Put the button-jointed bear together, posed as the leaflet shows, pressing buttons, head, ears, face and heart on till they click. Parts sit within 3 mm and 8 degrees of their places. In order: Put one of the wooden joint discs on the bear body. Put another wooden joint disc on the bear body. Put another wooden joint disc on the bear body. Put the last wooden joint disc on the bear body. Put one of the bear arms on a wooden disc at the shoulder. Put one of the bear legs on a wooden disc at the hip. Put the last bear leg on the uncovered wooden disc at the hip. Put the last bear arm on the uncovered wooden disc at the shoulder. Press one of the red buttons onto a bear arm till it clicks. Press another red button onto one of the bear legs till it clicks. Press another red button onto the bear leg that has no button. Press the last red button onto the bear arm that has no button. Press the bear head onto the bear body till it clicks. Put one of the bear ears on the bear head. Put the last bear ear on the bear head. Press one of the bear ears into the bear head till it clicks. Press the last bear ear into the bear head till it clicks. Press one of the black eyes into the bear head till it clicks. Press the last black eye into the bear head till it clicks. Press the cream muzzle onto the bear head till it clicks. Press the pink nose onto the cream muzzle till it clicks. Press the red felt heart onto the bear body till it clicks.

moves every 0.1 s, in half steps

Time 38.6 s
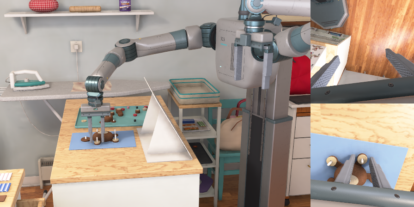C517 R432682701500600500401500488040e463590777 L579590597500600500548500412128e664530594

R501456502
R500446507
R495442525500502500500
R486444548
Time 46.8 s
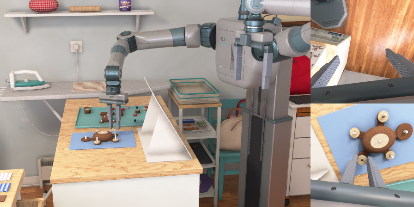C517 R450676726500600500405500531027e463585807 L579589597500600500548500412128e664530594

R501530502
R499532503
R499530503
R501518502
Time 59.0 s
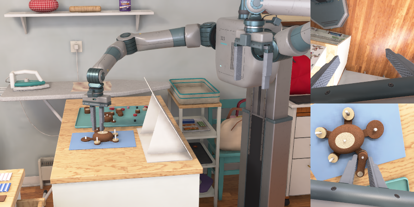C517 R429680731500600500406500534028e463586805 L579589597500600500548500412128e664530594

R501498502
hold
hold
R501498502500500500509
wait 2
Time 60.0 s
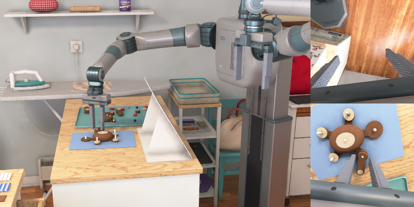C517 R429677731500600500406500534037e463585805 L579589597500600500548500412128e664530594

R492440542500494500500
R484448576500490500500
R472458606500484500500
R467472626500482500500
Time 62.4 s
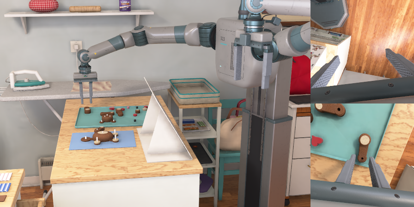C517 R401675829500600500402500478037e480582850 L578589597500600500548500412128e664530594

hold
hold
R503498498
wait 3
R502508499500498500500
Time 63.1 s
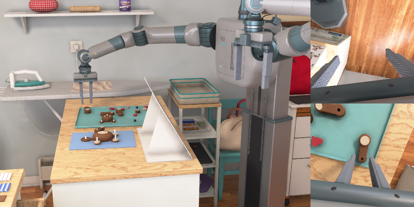C517 R401675829500600500402500478037e480582850 L578589597500600500548500412128e664530594

R502522499
R502534499
R500540500
R500536500
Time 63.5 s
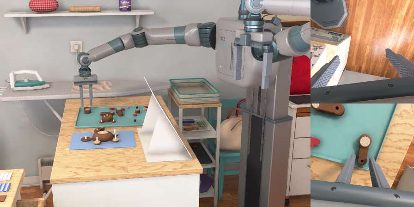C517 R401680829500600500403500477037e479584848 L578589597500600500548500412128e664530594

R503530501
R503516501
R503508501
hold
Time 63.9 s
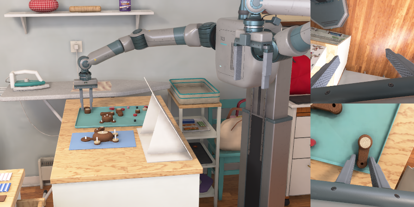C517 R401684829500600500403500477037e479586847 L578589597500600500548500412128e664530594

hold
hold
R503496501500500500497
R503496501500500500496
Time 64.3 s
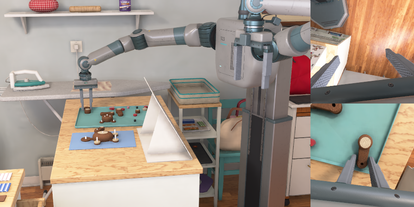C517 R401684829500600500403500477033e479586847 L578589597500600500548500412128e664530594

hold
R502498499500500500497
hold
R502498499500500500497
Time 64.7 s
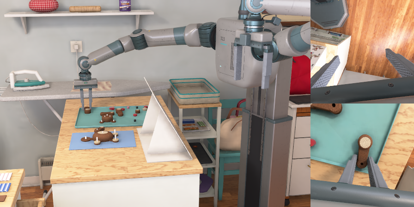C517 R401684829500600500403500477029e479586847 L578589597500600500548500412128e664530594

hold
hold
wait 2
R503486501
R503476498500498500500
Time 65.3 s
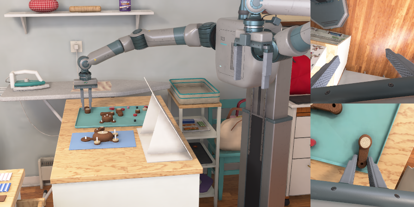C517 R401683829500600500403500477028e479586847 L578589597500600500548500412128e664530594

R509464484500494500500
R518460466500490500500
R531458436500482500500
R542460409500476500500
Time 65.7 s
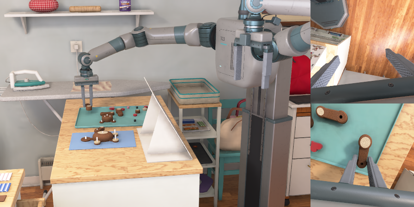C517 R404677822500600500404500470028e480583850 L578589597500600500548500412128e664530594

R551464389500472500500
R555468381500470500500
R557474377500470500500e486486483
R556476375500468500500e484486477
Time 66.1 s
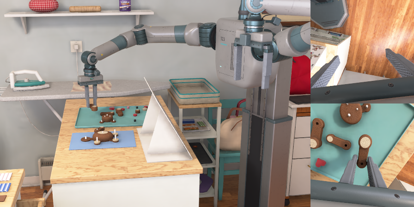C517 R413672802499600500411500454028e480580850 L578589597500600500548500412128e664530594

R559480376499468498500e478490467
R559482376499468498500e477496462
R559484376499470498500e470494452
R556486375499470498500
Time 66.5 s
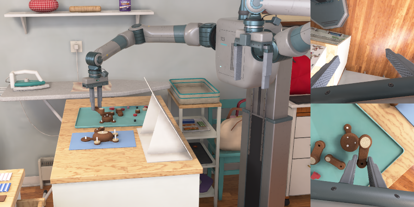C517 R422670781500600500421500439028e476579844 L578589597500600500548500412128e664530594

R556486375499470498500
R556488375499470498500
R559490376500470500500
R559492376500470500500
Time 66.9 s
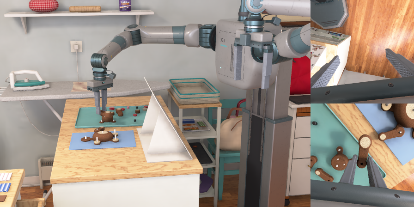C517 R431668760500600500433500426028e471578834 L578589597500600500548500412128e663530595

R557494377500468500500
R556496375499468498500
R556498375499470498500e471504404
R558498374497470499500e475504401
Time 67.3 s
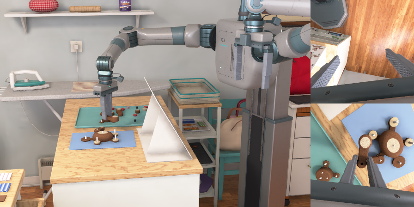C517 R441668738500600501448501415028e465579819 L579589597500600500548500412128e664530594

R557500377498470501500e477502395
R557504377498470501500e482508394
R553510382500468500500e486510389
R550516392499470498500
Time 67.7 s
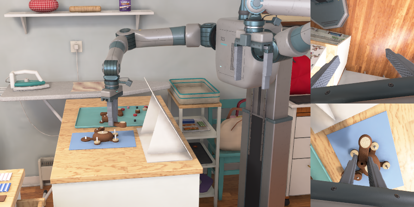C517 R450669718500600500464500407028e462580802 L579590597500600500548500412128e664530594

R538522417499476498500
R528524445498482501500
R515516473498490501500
R508508490
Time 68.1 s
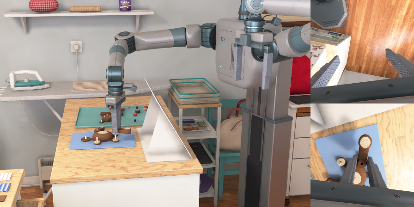C517 R454673708500600500473500404028e462583790 L579590597500600500548500412128e664530594

hold
hold
hold
hold
hold
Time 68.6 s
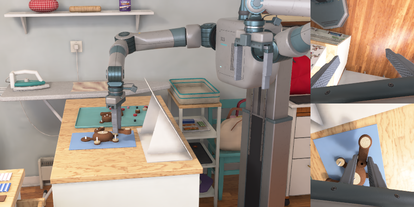C517 R454673708500600500474500404028e462583790 L579590597500600500548500412128e664530594

R501498504
R499498506
hold
hold
hold
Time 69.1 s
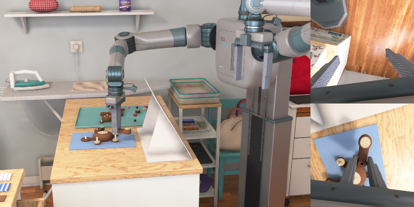C517 R454673708500600500474500404028e462583790 L579589597500600500548500412128e664530594

R501508504500498500500
R502518506
R503522505
R502520503
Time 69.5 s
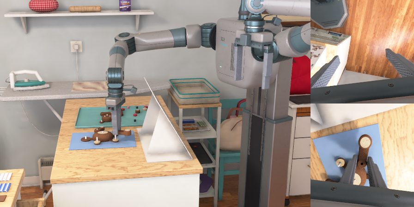C517 R454675708500600500474500403028e462584790 L579590597500600500548500412128e664530594

R502522503
R499524503
R501528504
R499524503
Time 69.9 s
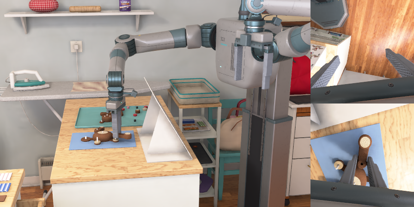C517 R454679708500600500475500403028e462587790 L579590597500600500548500412128e664530594

R502516503
hold
hold
R501498502
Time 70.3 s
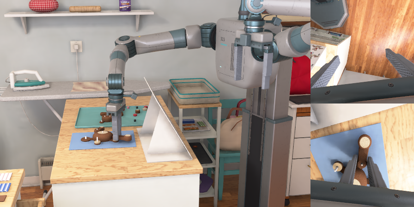C517 R454681708500600500474500403028e462588789 L579590597500600500548500412128e664530594

hold
hold
R499498503500500500512
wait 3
R501492502
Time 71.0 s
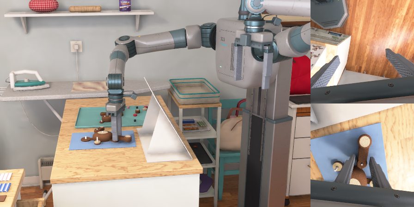C517 R454681708500600500474500403040e462588789 L579590597500600500548500412128e664530594

R501482502
R501470502
R502460503
R503454515500502500500
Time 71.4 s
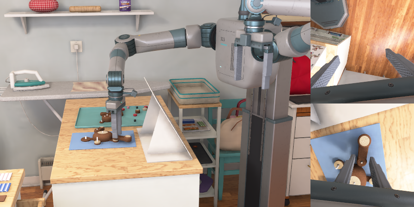C517 R454678708500600500475500403040e462586790 L579590597500600500548500412128e664530594

R499450534500510500500
R498452564500518500500
R497460596500530500500
R497468620500536500500e512478615
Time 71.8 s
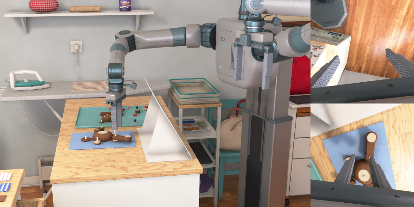C517 R454670717500600500466500406040e462581799 L579590597500600500548500412128e664530594

R497476632500540500500e518480620
R497484635499540498500e526486625
R497490635499542498500e533490625
R496492633500542500500e539494619
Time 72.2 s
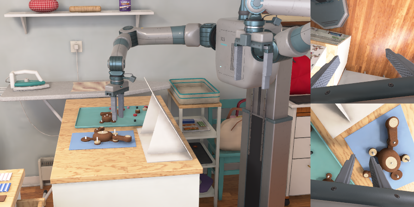C517 R453667739500600499445499417040e466579821 L579589597500600500548500412128e664530594

R497494635502542499500e545496617
R497498635502542499500e549498609
R497502635502542499500e556496612
R497504635500542500500e559498602
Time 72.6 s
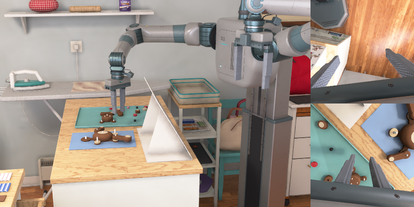C517 R452666761500600500426500433040e474578841 L579589597500600500548500412128e664530594

R498506634500540500500e564500599
R497508635500540500500e568500594
R498512634500540500500
R496520630502542499500
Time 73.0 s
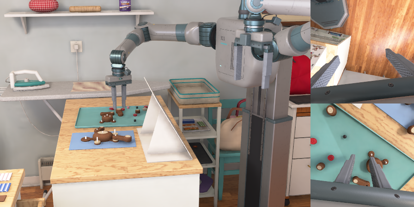C517 R451668784500600500412500452040e486577859 L579589597500600500548500412128e664529594

R498524622500542500500
R498530600500538500500
R499532573500528500500
R500526543500518500500
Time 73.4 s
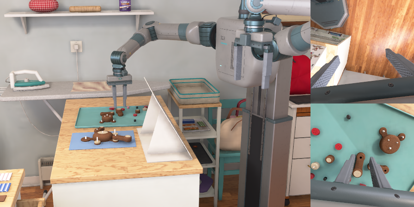C517 R451673802500600499404500473040e496578869 L579589597500600500548500412128e663529594

hold
hold
hold
R503500501
hold
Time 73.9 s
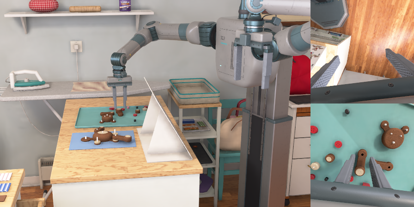C517 R451675804500600499403500477040e497578870 L578589597500600500548500412128e663529594

hold
R502510499
R503522501
R503536501
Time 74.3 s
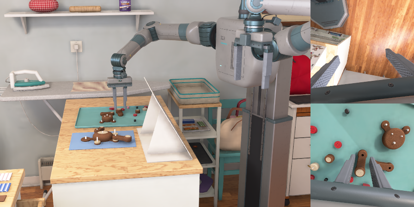C517 R451676804500600499403500477040e497578869 L579589597500600500548500412128e663529594

R501540502
R501538502
R501530502
R503518501
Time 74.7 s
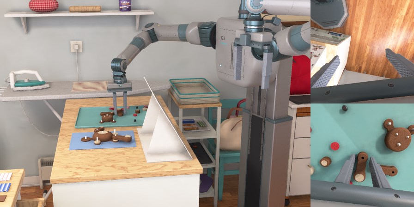C517 R451683804500600500403500477040e495580868 L578589597500600500548500412128e663529594

R503508501
hold
hold
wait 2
R501498497
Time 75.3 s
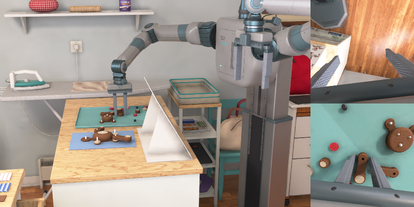C517 R451684804500600500403500477040e495581868 L578589597500600500548500412128e663529594

hold
hold
hold
R503498501500502500497
R503498501500502500496
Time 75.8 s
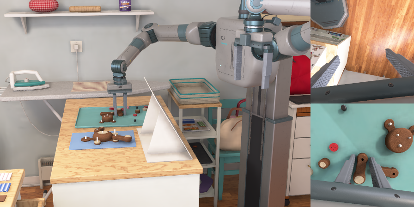C517 R451684804500600500403500477038e495581868 L578589597500600500548500412128e663529594

hold
R502498499500500500497
hold
R502498499500500500497
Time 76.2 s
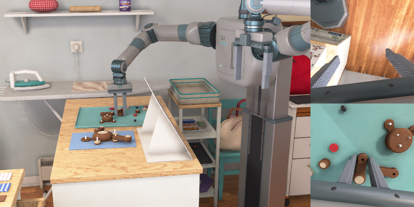C517 R451684804500600500403500477033e495581867 L578589597500600500548500412128e663529594

R501498502
hold
hold
R503498501500500500497
R503498501500500500496
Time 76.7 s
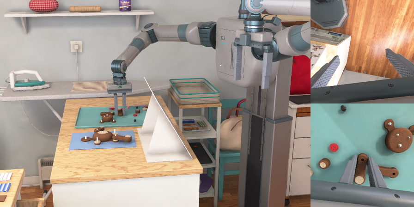C517 R451684804500600500403500478028e495581867 L578589597500600500548500412128e663529594

R503498501500500500509
R503498501500500500497
hold
hold
R500498500500500500496
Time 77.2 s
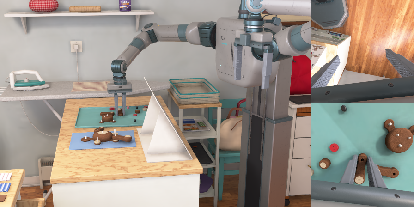C517 R451684804500600500403500478026e495581867 L578589597500600500548500412128e663529594

R500498500500500500509
R500498500500500500497
hold
hold
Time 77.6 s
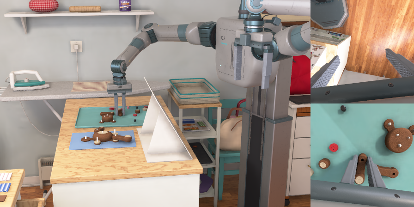C517 R451684804500600500403500478025e495581867 L578589597500600500548500412128e663529594

R503486501501500502496
R503470501501500502509
R503454501
R503444498
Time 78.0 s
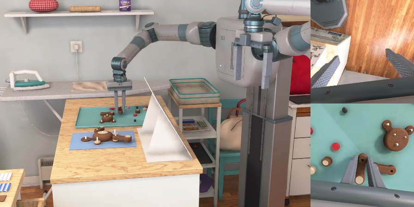C517 R451679804500600500403500478025e496580868 L578589597500600500548500412128e663529594

R503440476499508498500
R500440447499520498496
R501450412500536500509
R502460388500550500500e436498434
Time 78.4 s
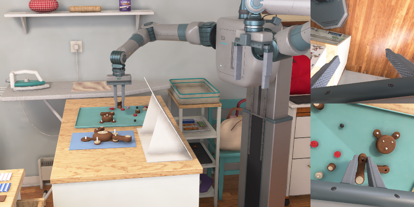C517 R451670794500600500400500491024e493578866 L579589597500600500548500412128e663529594

R503472372500558500497
R503478368500562500509
R503484365500562500509
R503488365498562501500
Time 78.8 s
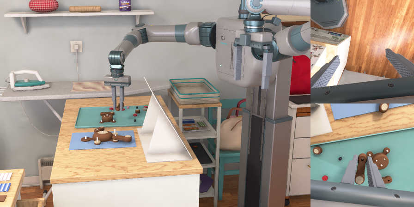C517 R451667772500600500404500526025e481579851 L578589597500600500548500412128e663529594

R503494365498562501500e434510388
R502498364498562501500e439510384
R502502364498562501500e443510377
R502506366498562501509
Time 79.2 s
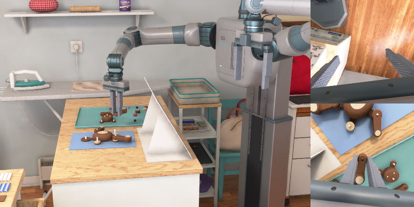C517 R451667749500600500419500559025e470581832 L579589597500600500548500412128e664529594

R502512374498562501500
R504520384498560501509
R503528411498550501500
R501528441498538501500
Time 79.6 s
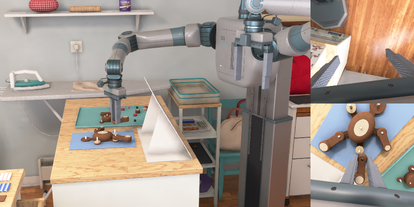C517 R451671730500600500443500582025e465585814 L579590597500600500548500412128e664529594

R500520471498522501509
hold
hold
hold
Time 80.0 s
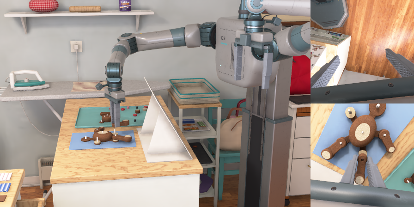C517 R451673727500600500449500586026e464587810 L579589597500600500548500412128e664529594

R501498502500500500509
hold
hold
R502498503
R501498504
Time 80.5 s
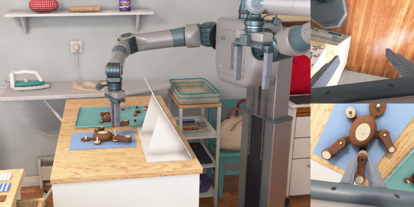C517 R451673727500600500449500586026e464587810 L579589597500600500548500412128e664529594

hold
R501500504
hold
hold
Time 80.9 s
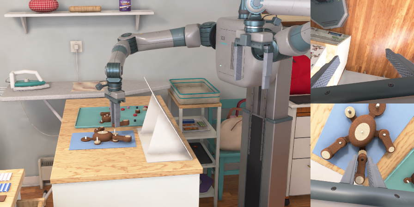C517 R451673728500600500449500586026e464587810 L579589597500600500548500412128e664529594

R501508502500502500500
R499516503
R499520503
R499520503
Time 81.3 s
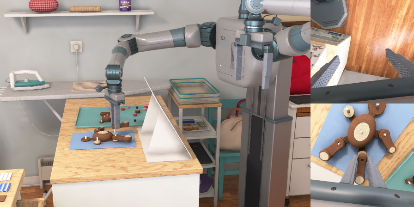C517 R451675728500600500449500586026e464588810 L579589597500600500548500412128e664529594

R501522502
R503524501
R502528503500500500509
R501522502
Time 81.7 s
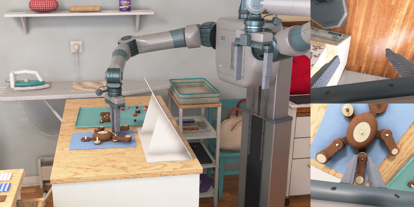C517 R451680728500600500449500586026e465590809 L579589597500600500548500412128e664529594

R501516502
hold
hold
hold
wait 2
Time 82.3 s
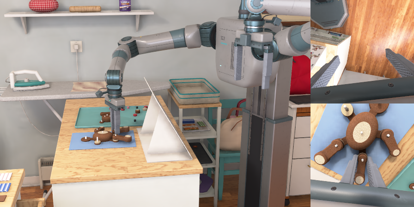C517 R451681728500600500449500586026e465591809 L579589597500600500548500412128e664529594

R501498502500500500514
hold
hold
hold
R501494502
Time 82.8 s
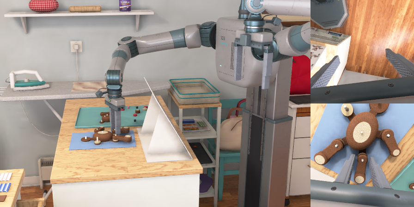C517 R451681728500600500449500586040e465591809 L579589597500600500548500412128e664529594

R501484502
R502470503
R501458504
R498450516500502500500
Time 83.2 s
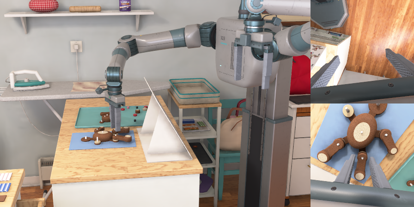C517 R451676728500600500449500586040e464590810 L579589597500600500548500412128e664529594

R491446537500504500500e501464531
R482452570500508500500
R473460603500512500500
R467470626499514498500
